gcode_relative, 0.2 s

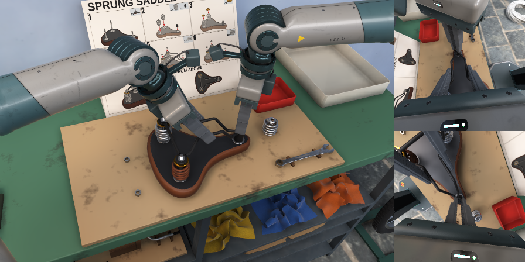R 578 -147 96, 0 -1 -100, 78 -63 0, 12. L 579 -45 121, -1 -58 -82, -100 0 1, 50. Base. Camera 109 207 676, 61 -31 -73, -38 -92 8

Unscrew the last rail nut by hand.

T1 G91 G1 X0.0 Y0.0 Z0.0 A0.0 B0.0 C22.8 S0.0
T2 G91 G1 X0.0 Y0.0 Z0.0 A0.0 B0.0 C0.0 S40.1
